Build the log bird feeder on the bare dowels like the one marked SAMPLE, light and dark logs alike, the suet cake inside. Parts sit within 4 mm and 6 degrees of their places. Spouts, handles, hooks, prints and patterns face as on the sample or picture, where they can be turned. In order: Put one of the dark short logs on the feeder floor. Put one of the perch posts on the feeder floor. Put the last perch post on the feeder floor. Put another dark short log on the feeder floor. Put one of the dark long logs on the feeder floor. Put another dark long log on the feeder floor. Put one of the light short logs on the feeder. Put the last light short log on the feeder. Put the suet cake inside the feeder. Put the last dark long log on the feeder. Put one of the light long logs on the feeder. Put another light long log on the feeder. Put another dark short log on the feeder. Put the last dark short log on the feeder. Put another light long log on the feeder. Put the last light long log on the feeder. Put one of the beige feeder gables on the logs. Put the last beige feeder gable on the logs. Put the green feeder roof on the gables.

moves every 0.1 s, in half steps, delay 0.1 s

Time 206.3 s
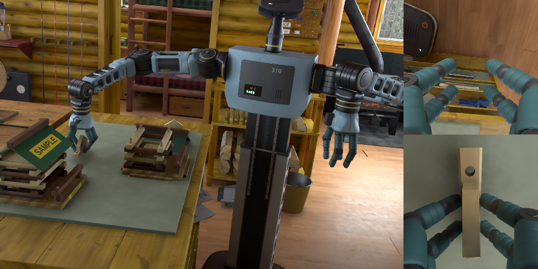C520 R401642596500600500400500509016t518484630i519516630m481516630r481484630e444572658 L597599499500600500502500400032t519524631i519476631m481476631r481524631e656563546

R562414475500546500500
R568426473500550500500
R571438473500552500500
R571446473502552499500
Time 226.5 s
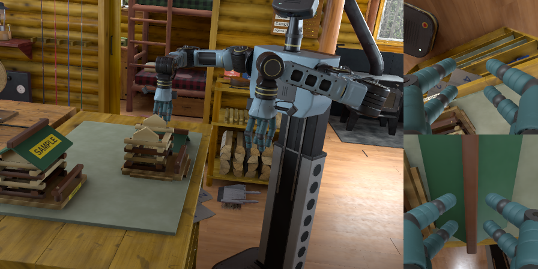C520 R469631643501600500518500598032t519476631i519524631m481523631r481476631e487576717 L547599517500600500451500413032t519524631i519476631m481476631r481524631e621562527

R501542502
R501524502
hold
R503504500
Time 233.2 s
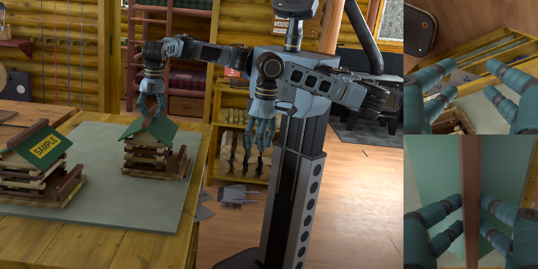C520 R463608589499600499600500491013t519486630i519515630m481515630r481486630e484557664 L547599517500600500451500413032t519524631i519476631m481476631r481524631e621563527

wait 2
Rt500512495i500480491m500478489r500522489
R503496503t500504498i500493497m500492497r500508497
R503484503t500499500i500501500m500501500r500499500
R504468505t500497500i500503500m500503500r500497500
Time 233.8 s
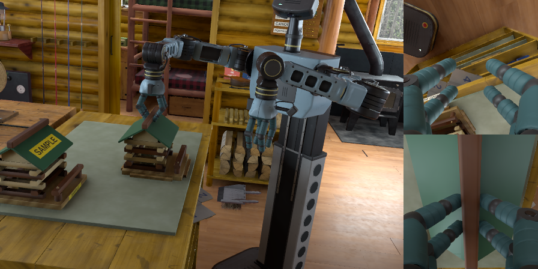C520 R463608589500600499600500491015t518484630i519515630m481515630r481485631e484557664 L547599517500600500451500413032t519524631i519476631m481476631r481524631e621563527

R516446516t500496500i500505500m500505500r500496500
R534432532t500493500i500507500m500507500r500492500
R560432554t500494501i500506501r500494500
R582438572
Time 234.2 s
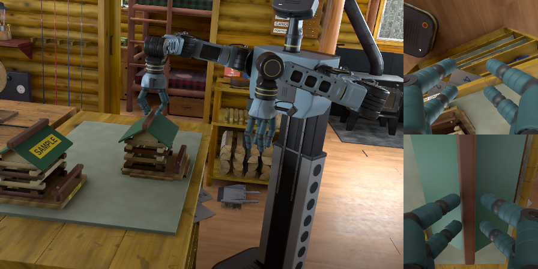C520 R467599593499600499600501491029t519478630i519522630m481522631r481478631e484553668 L547599517500600500451500413032t519524631i519476631m481476631r481524631e621563527

R598452588e489474587
R606466594e491480590
R605486593e493492583
R595504585e496500571
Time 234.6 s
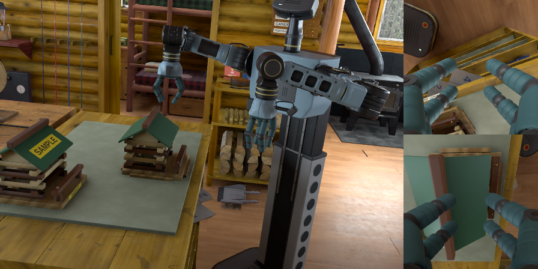C520 R480593604498600498600502491031t519476631i519524631m481524631r481476631e482549682 L547599517500600500451500413032t519524631i519476631m481476631r481524631e621563527

R571522561
R543530540
R522526521
R510516510
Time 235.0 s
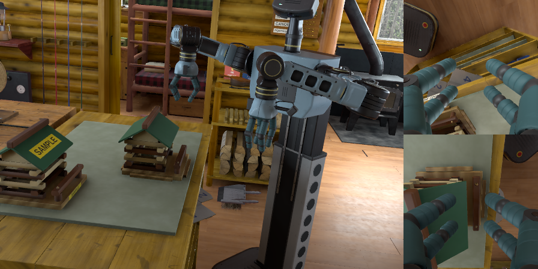C520 R491596613499600499600501491031t519476631i519524631m481524631r481476631e482550689 L547599517500600500451500413032t519524631i519476631m481476631r481524631e621563527

hold
hold
hold
hold
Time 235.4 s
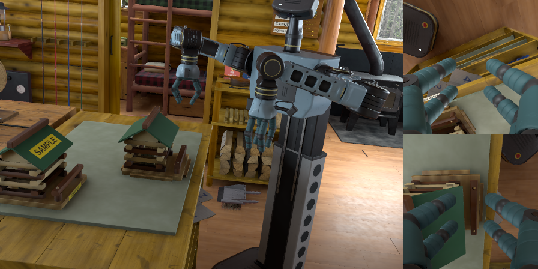C520 R492597613499600499600501491031t519476631i519524631m481524631r481476631e482551689 L547599517500600500451500413032t519524631i519476631m481476631r481524631e621563527

hold
hold
hold
hold
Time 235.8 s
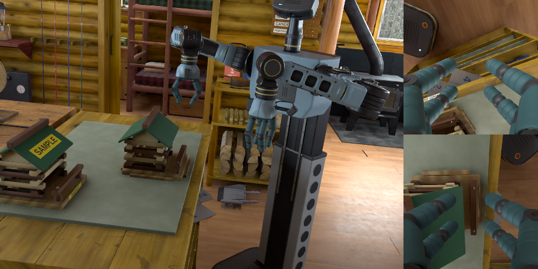C520 R492597614499600499600500491031t519476631i519524631m481524631r481476631e482551689 L547599517500600500451500413032t519524631i519476631m481476631r481524631e621563527

hold
hold
hold
hold
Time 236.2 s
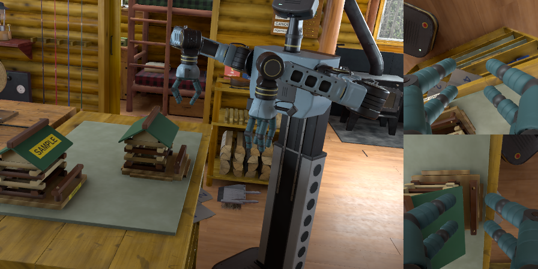C520 R492597614499600499600500491031t519476631i519524631m481524631r481476631e482551689 L547599517500600500451500413032t519524631i519476631m481476631r481524631e621563527

done
